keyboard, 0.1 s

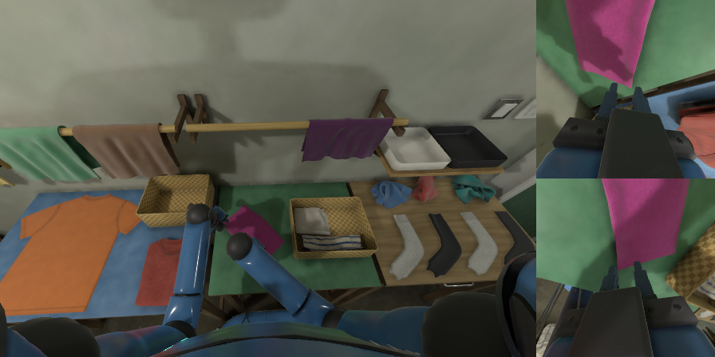R -43 785 247, 16 97 17, 67 -23 70, 30. L -191 785 387, 10 93 34, -66 32 -68, 30. Base. Head -3 52. Camera 1626, 0 78 62, 100 0 0

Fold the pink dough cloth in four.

R> d1 r3 w1 z2 L> r3 k1
